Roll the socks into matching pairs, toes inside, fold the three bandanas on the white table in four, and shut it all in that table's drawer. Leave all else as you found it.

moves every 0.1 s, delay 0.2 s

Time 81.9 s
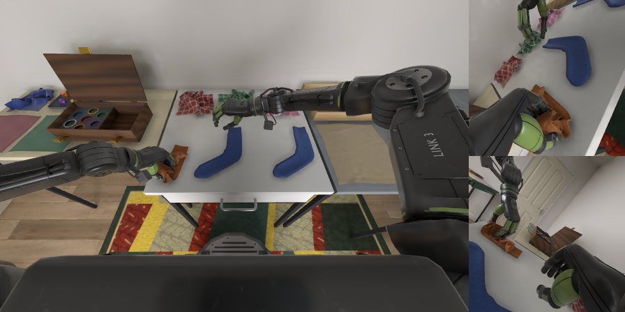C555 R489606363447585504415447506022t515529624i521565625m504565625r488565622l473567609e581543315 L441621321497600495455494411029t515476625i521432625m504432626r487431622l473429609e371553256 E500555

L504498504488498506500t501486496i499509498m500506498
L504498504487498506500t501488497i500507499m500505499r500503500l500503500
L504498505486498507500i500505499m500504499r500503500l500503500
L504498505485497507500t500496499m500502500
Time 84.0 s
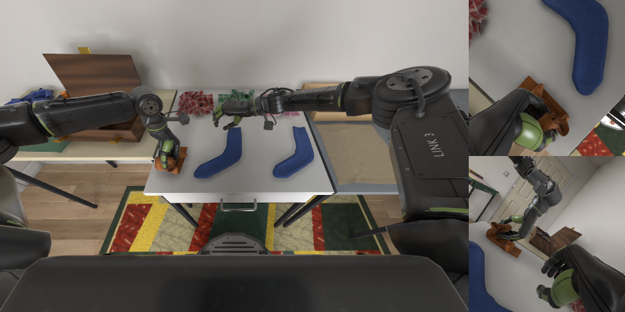C555 R489606363447585504415447506022t515529624i521565625m504565625r488565622l473567609e581543315 L444616325484573434483432429016t515472625i521440625m504441625r487446622l472444609e390548292 E500555

L501499503515498497500t500508500i500488500m500487500l501483500
L501499503515498497500r500488500
L501498503516497497500i500497500l501492499
L501497503516497496500
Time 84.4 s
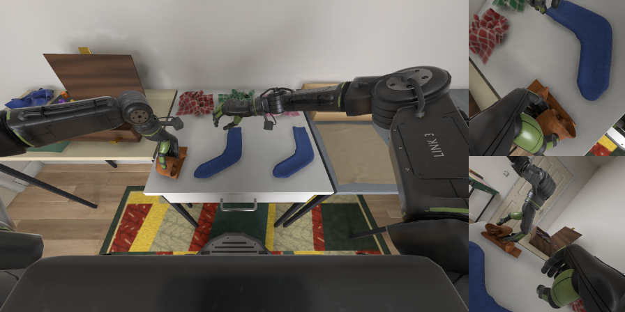C555 R489606363447585504415447506022t515529624i521565625m504565625r488565622l473567609e581543315 L444616327489586450482449416039t515480625i521426626m504427625r487427622l472427610e385548286 E500555

L501497503516498496500
L500497503516498497500
L501498503515498498500
L501498502514499498500
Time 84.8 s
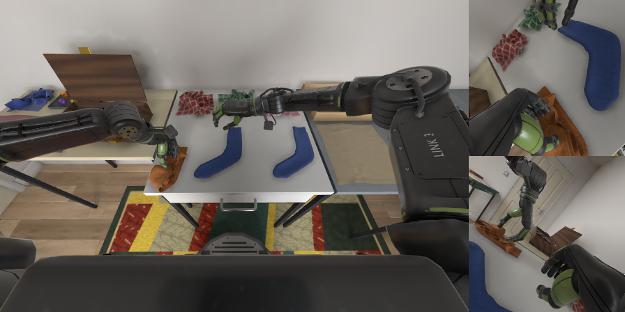C555 R489606363447585504415447506022t515529624i521565625m504565625r488565622l473567609e581543315 L444615329495596471483471406042t515482625i521425626m504425626r487424622l473422609e380549278 E500555

L502498502513500498500e494500489
L501498503512500498500
L501499503510500498500
L501500503509500498500
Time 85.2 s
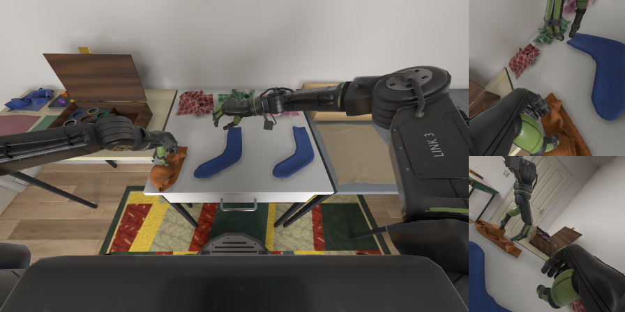C555 R489606363447585504415447506022t515529624i521565625m504565625r488565622l473567609e581543315 L445613332498600492484491402042t515482625i521425626m504425626r487424622l473422609e377550273 E500555

L502500503508500499500
L502500503507500499500
L502500504506500499500
L501501504505500499500
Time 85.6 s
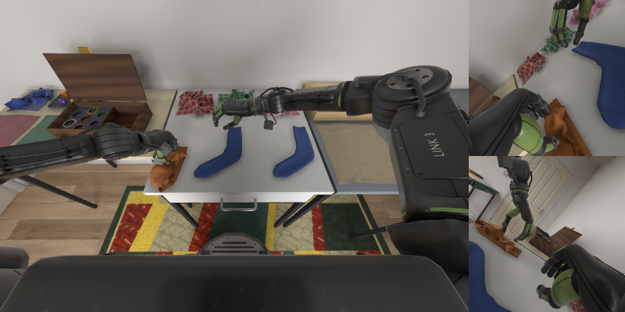C555 R489606363447585504415447506022t515529624i521565625m504565625r488565622l473567609e581543315 L445613334501600504484504401042t515482625i521425626m504425626r487424622l473422609e375551269 E500555

L502501503504500499500
L502501503503500500500
L502501503503500500500
L501502503
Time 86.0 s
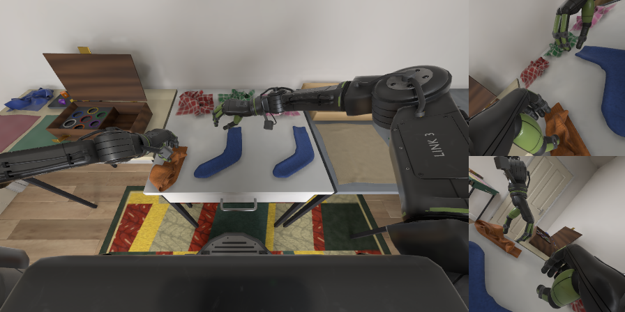C555 R489606363447585504415447506022t515529624i521565625m504565625r488565622l473567609e581543315 L446613336502599511484511402042t515482625i521425626m504425626r487424622l473422609e375552269 E500555

L501501501501500500500
hold
hold
hold
L499498496501503500500
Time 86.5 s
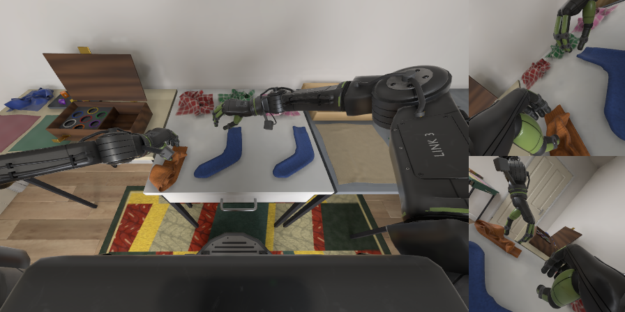C555 R489606363447585504415447506022t515529624i521565625m504565625r488565622l473567609e581543315 L446613338502599514484514402042t515482625i521425626m504425626r487424622l473422609e375553269 E500555

L497494491502506499500
L495490487503508499500
L494488485503509499500
L493488485503510499500
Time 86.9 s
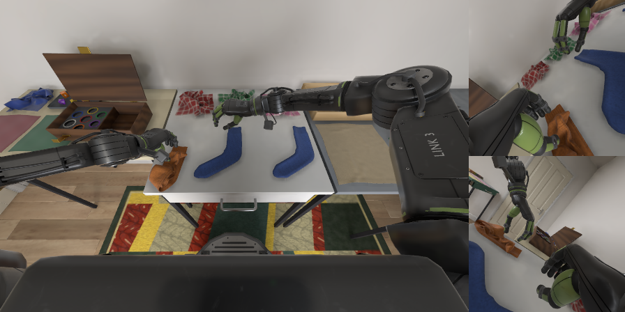C555 R489606363447585504415447506022t515529624i521565625m504565625r488565622l473567609e581543315 L445611335504599515478516404042t515482625i521425626m504425626r487424622l473422609e374553265 E500555

L494488486503510499500
L495490487502509499500
L496493490501507500500
L498496494501504500500
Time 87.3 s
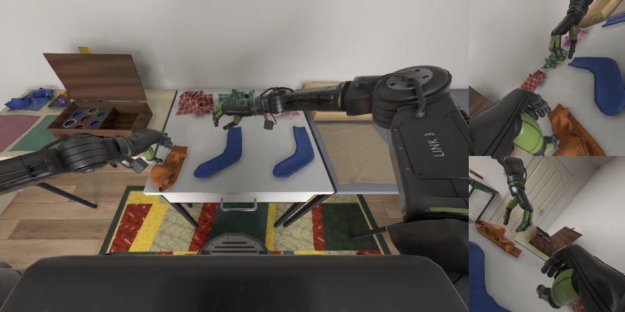C555 R489606363447585504415447506022t515529624i521565625m504565625r488565622l473567609e581543315 L442606330507598519465520409042t515482625i521425626m504425626r487424622l473422609e370551253 E500555

hold
hold
hold
Lt504498500i500496500m500499500
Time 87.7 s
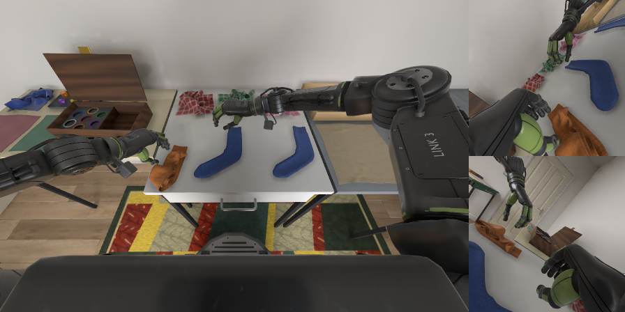C555 R489606363447585504415447506022t515529624i521565625m504565625r488565622l473567609e581543315 L441604328509598519460521411042t515482625i521425626m504425626r487424622l473422609e370550247 E500555

Lt528486498i501478498m500488502r500495501l499499500
Lt548463486i503458490m500466502r499476500l497491499
Lt548444469i505444477m500437487r497456494l492476493
Lt522435456i504458477m501439477r496444480l490465484
Lt496447460i503477484m501464481r497456477l491469481
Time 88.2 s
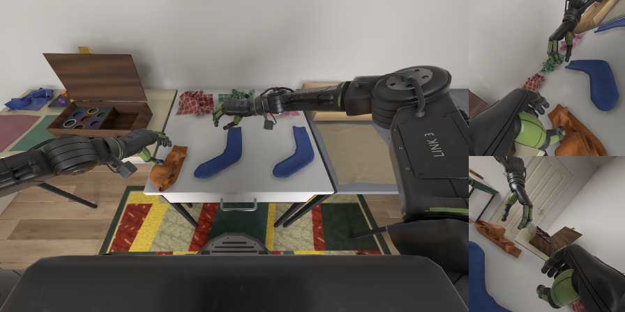C555 R489606363447585504415447506022t515529624i521565625m504565625r488565622l473567609e581543315 L441604328509598519460521411047t542469623i522403624m503411628r487417623l472420609e370550247 E500555

Lt485468477i501491491l495481485
Lt493488490i501494494m500492493r499491491l498491491
Lt493496498r500497496l499495495
Lt496498500r500498498
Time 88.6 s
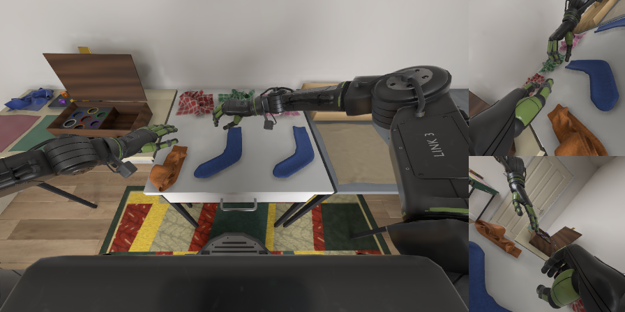C555 R489606363447585504415447506022t515529624i521565625m504565625r488565622l473567609e581543315 L441604328509598519460521411028t563400576i526361601m504353608r483359601l461382590e369550247 E500555

hold
hold
hold
Lt501500500
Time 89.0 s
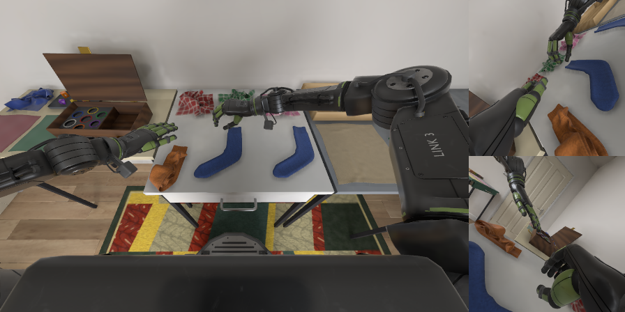C555 R489606363447585504415447506022t515529624i521565625m504565625r488565622l473567609e581543315 L441604328509598519460521411029t556396574i527357597m504347603r483355597l460377585e370550247 E500555

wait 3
Lt498500500
hold
Lt499500500
Lt498499500
Lt500499500
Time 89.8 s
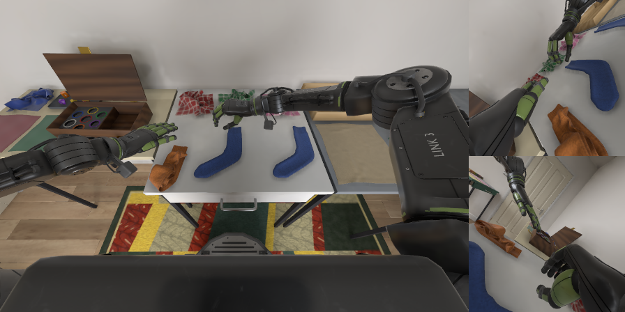C555 R489606363447585504415447506022t515529624i521565625m504565625r488565622l473567609e581543315 L441604328509598519460521411030t558397574i527357597m504347603r483355598l460377585e370550247 E500555

Lt498499500
Lt501500500
Lt499500500
hold
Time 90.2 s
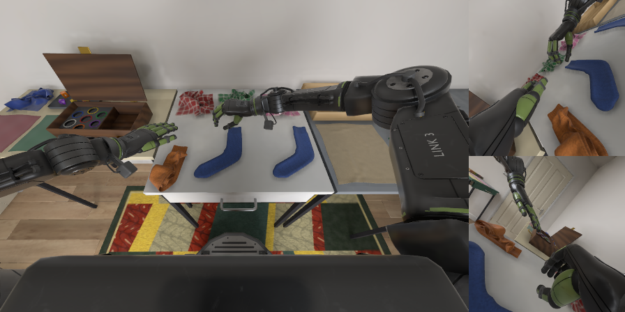C555 R489606363447585504415447506022t515529624i521565625m504565625r488565622l473567609e581543315 L441604328509598519460521411029t556396574i527357597m504347603r483355598l460377585e370550247 E500555

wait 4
Le501503501
hold
hold
L501500500
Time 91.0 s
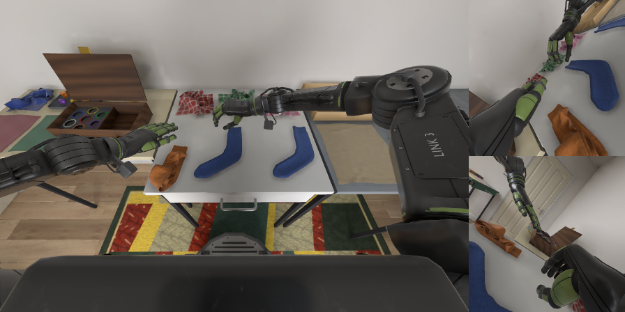C555 R489606363447585504415447506022t515529624i521565625m504565625r488565622l473567609e581543315 L441604328509598519460521411029t555396574i527357597m504347603r483355598l460377585e369551247 E500555

hold
Le500514497
Le500524495
Re501498500 L500499497500500501500e500524495
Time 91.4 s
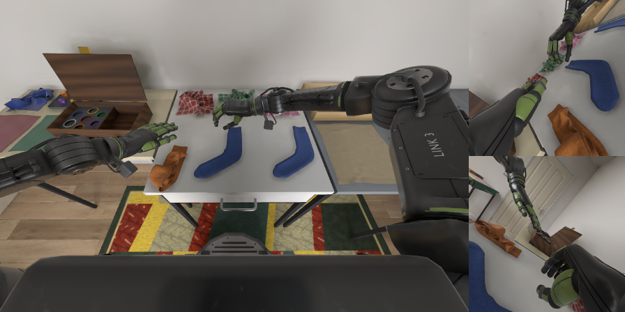C555 R489605363447585504415447506022t515529624i521565625m504565625r488565622l473567609e581543315 L441604328509598520460521411029t555396574i527357597m504347603r483355598l460377585e370550247 E500555

Lm500500499e503524495
R501499500500500500500 L500500497501501500500e508543487
R501503500e501500501 L496510492502501499500m500500499e519583471
L489519486503500498500m500501500e543633454
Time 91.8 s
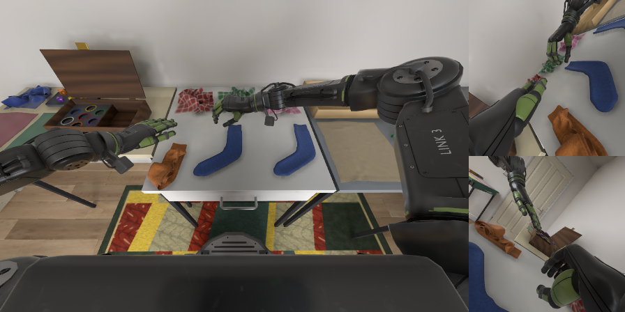C555 R489603363447585504415447506022t515529624i521565625m504565625r488565622l473567609e581541315 L442600328509598519459521411029t555396574i527357597m504348604r483355598l460377585e370555247 E500555

L479523478503498498500m500501500e573660441
L467523472504496498500m500496495e569625427
L463528467503496498500
R501500498 L474528468503499498500
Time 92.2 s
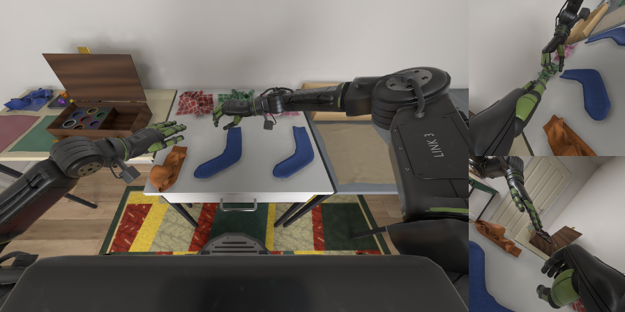C555 R489606363447585504415447507022t515529624i521565625m504565625r488565622l473567609e581544315 L446603326513596524453527416026t555396574i527357597m504352609r483355598l460377585e377584244 E500555

L490519478505504498500
L495517484505505498500m500501500
L494519484505505498500
L494520483506504498500m500497496
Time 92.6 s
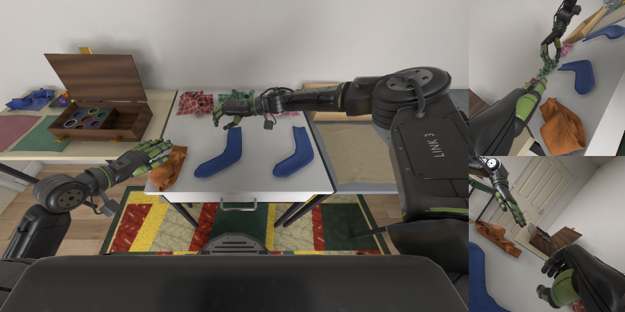C555 R489606363447585504415447507022t515529624i521565625m504565625r488565622l473567609e581544316 L437614315518594529454534418028t555396574i527357597m504349606r483355598l460377585e394603217 E500555

L494521483506503497500m500494493
L495521485505501497500
L495520489504500498500
L497520492503500498500
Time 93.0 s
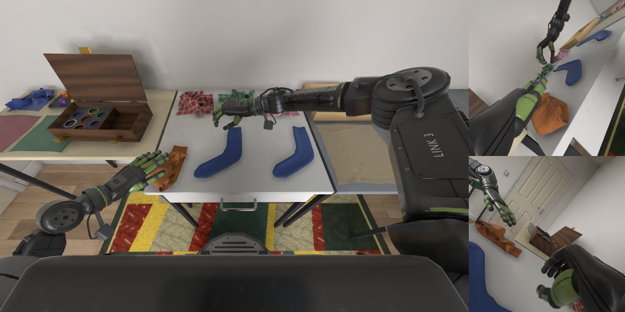C555 R489606363447585504415447507022t515529624i521565625m504565625r488565622l473567609e581544316 L434622308523590536451543424027t555396574i527357597m504350606r483355598l460377585e400600202 E500555

L499519496503500498500m500501500
L501517498503499498500
L502515499502499499500m500501500
L502512499501499500500m500495493
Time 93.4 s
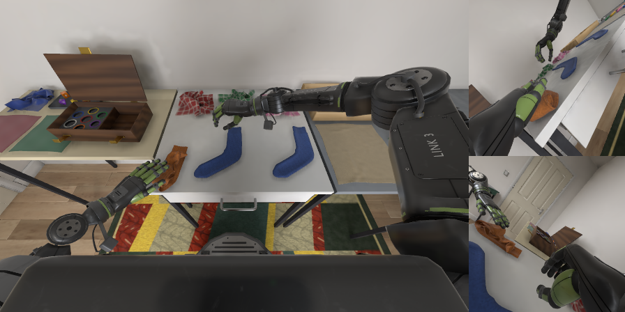C555 R489606363447585504415447507022t515529624i521565625m504565625r488565622l473567609e581544316 L433630306526588541453548426027t555396574i527357597m504351607r483355598l460377585e406600196 E500555

hold
hold
hold
hold
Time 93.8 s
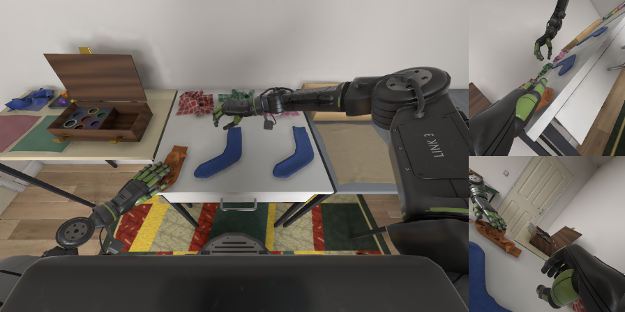C555 R489606363447585504415447507022t515529624i521565625m504565625r488565622l473567609e581544316 L433634306526587542454550426027t555396574i527357597m504350607r483355598l460377585e409602195 E500555

L501504500m500501500
L501507500500499500500m500497496
L502507500
L503505500499499500500
L504503502499498500500
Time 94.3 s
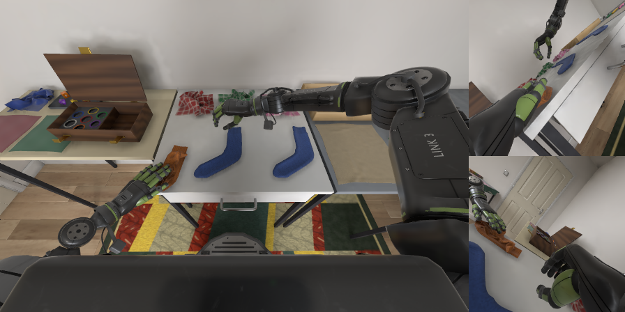C555 R489606363447585504415447507022t515529624i521565625m504565625r488565622l473567609e581544316 L434635306526587542455550426027t555396574i527357597m504351608r483355598l460377585e409603195 E500555

L504501504
L505501506500499500500
L507501508500498500500
L508501510
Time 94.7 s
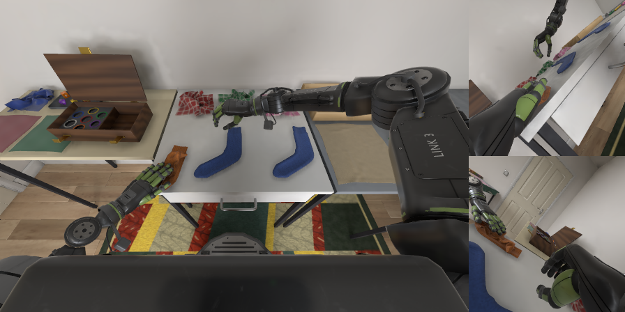C555 R489606363447585504415447507022t515529624i521565625m504565625r488565622l473567609e581544316 L435636307525587542456549424028t555396574i527357597m504350606r483355598l460377585e410604195 E500555

L509500511500498500500
L509500511500498500500
L509500511500498500500
L509501510500498500500
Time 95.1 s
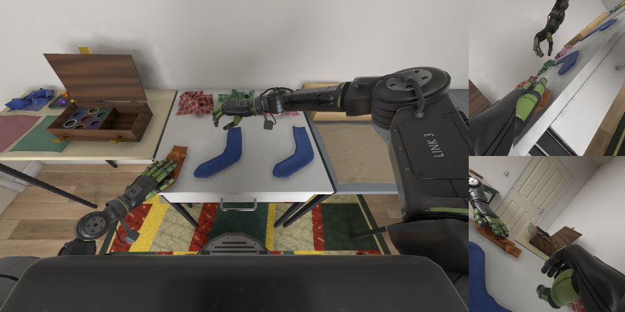C555 R489606363447585504415447507022t515529624i521565625m504565625r488565622l473567609e581544316 L438636312524587543459549423028t555396574i527357597m504350606r483355598l460377585e411607199 E500555

L508501510501497500500
L508500509501497500500
L507500508500497500500
L506500507500498500500
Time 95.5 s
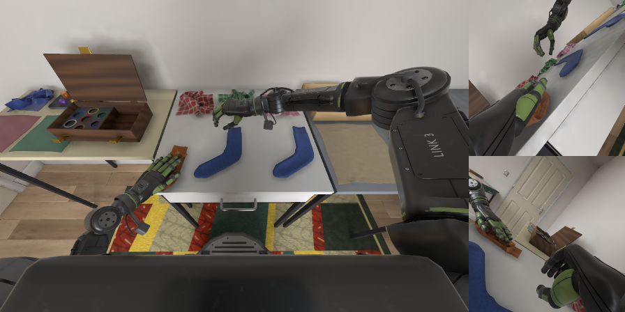C555 R489606363447585504415447507022t515529624i521565625m504565625r488565622l473567609e581544316 L442636316522587544462549422028t555396574i527357597m504350606r483355598l460377585e415612203 E500555

L506501507500498501500
L505501507500498501500
L505500506500498500500
L504501505500498500500
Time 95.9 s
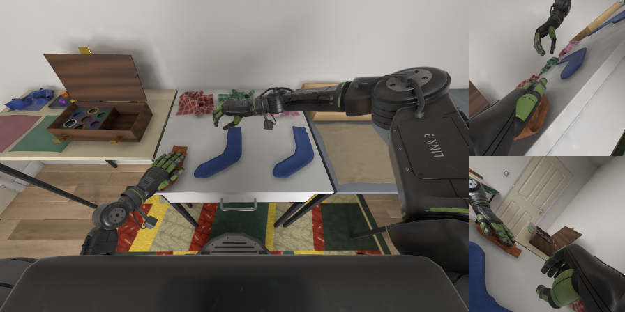C555 R489606363447585504415447507022t515529624i521565625m504565625r488565622l473567609e581544316 L444636320520587544464549420028t555396574i527357597m504350606r483355598l460377585e419616206 E500555

L504501504
hold
hold
hold
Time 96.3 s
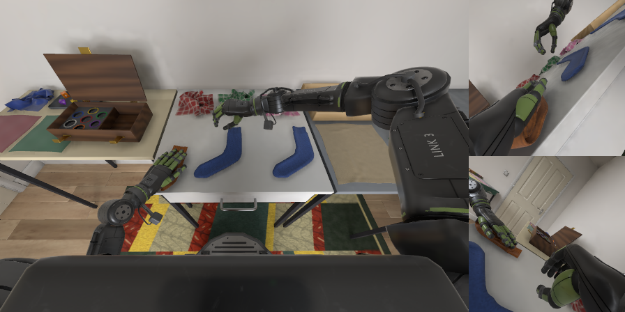C555 R489606363447585504415447507022t515529624i521565625m504565625r488565622l473567609e581544316 L446636322519587544466548420028t555396574i527357597m504350606r483355598l460377585e423618208 E500555

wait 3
L499501500
hold
L500501499
Lm500501500
L501500499m500497496
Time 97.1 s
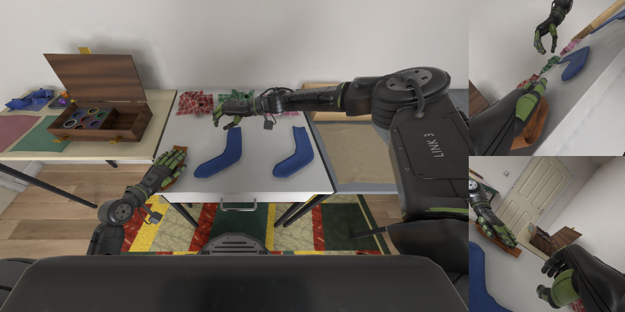C555 R489606363447585504415447507022t515529624i521565625m504565625r488565622l473567609e581544316 L445636322519587545466548420028t555396574i527357597m504350606r483355598l460377585e423618209 E500555

L501494499499500500500m500496495
L500488498498500501500
L499484497497500502500
L500481496496500502500e498503509
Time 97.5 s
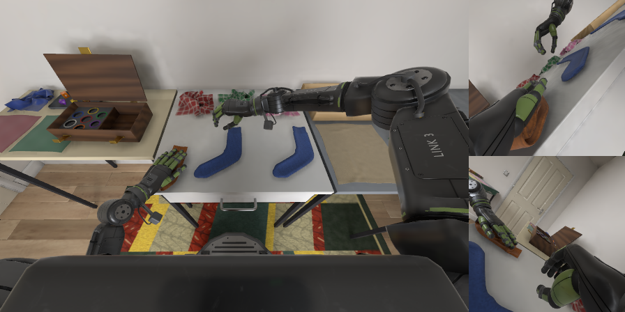C555 R489606363447585504415447507022t515529624i521565625m504565625r488565622l473567609e581544316 L445635322519588544466548419027t555396574i527357597m504351607r483355598l460377585e423618209 E500555

L500478496496501502500e494503513
L499476496495502502500m500501500e488502518
L498474495492502503500m500497496
L496473495491503505500
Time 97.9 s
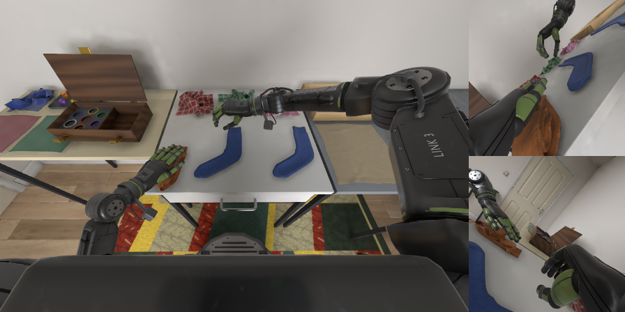C555 R489606363447585504415447507022t515529624i521565625m504565625r488565622l473567609e581544316 L445627321517590539464543417028t555396574i527357597m504350606r483355598l460377585e421619212 E500555

L495473496490503505500
L495475496490503505500
L494478496492503504500
L494481496493503504500
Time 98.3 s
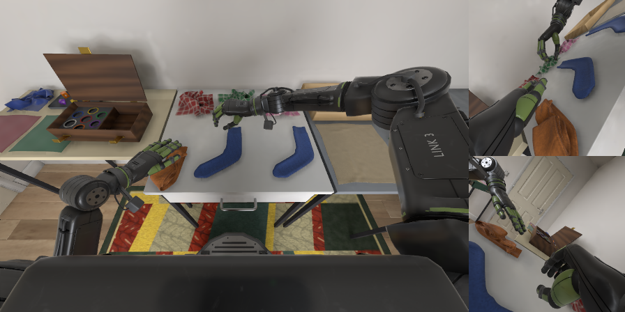C555 R489606363447585504415447507022t515529624i521565625m504565625r488565622l473567609e581544316 L443615319513595527459530414028t555396574i527357597m504350606r483355598l460377585e411618225 E500555

L495483496493502503500
L496486497494502503500m500501500
L497492498m500497496
L499498499m500496495
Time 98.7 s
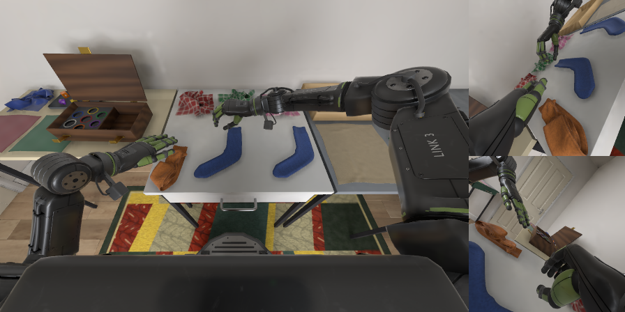C555 R489606363447585504415447507022t515529624i521565625m504565625r488565622l473567609e581544315 L440606317508598515454517413028t555396574i527357597m504350606r483355598l460377585e400612237 E500555

hold
hold
hold
Lm500501500
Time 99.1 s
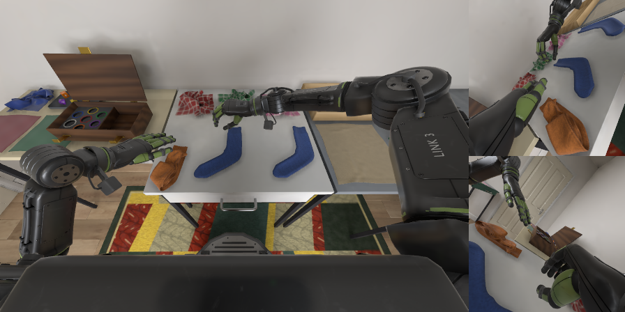C555 R489606363447585504415447507022t515529624i521565625m504565625r488565622l473567609e581544315 L439604316507599513453514413028t555396574i527357597m504350606r483355598l460377585e398610240 E500555

L502501500m500497496
hold
hold
hold
Lt504502501i500501502
